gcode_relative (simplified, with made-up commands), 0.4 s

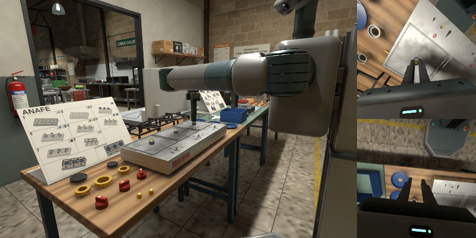R 399 -360 171, 0 1 -100, 4 100 1, 32. L 582 -168 104, 0 0 -100, -69 72 0, 13. Base. Camera 8 813 375, 56 -80 -23, -82 -57 -3

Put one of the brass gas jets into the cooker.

T2 G91 G1 X-0.3 Y0.8 Z-0.2 A0.1 B0.0 C-23.0 S0.0
